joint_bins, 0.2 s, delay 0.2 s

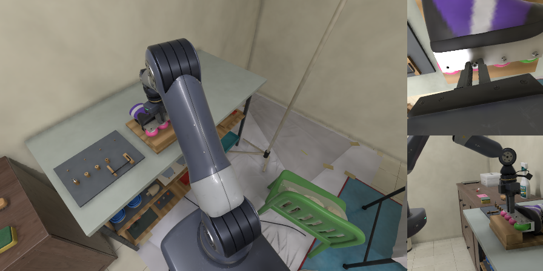R joints 6 51 68 1 61 -26, 596 -30 100, 1 -1 -100, 35 -94 1, 15. Torso joints 511. Base. Camera -5 143 720, 52 -36 -78, -55 -83 1

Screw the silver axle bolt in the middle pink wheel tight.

128 127 129 127 127 47 34 128 128 128 128
